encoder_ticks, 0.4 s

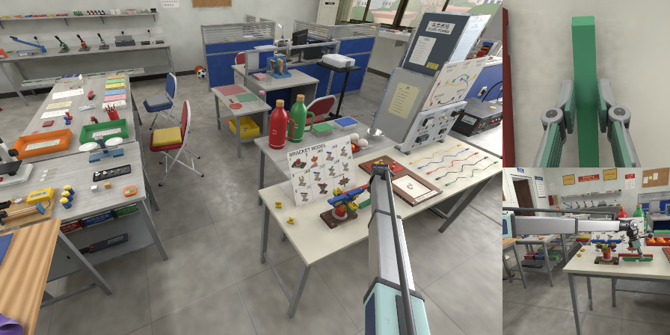R joints 0 81 257 244 -13 -65 -139, 1063 -49 50, 28 -20 -94, -60 -80 0, 19. Torso joints 704. Base. Camera 33 206 925, 71 32 -63, 42 -91 0
2050,2969,257,244,1900,1309,463,19,704,0,0,2048

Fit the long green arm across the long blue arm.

2055,3042,256,244,1909,1239,440,0,704,0,0,2048
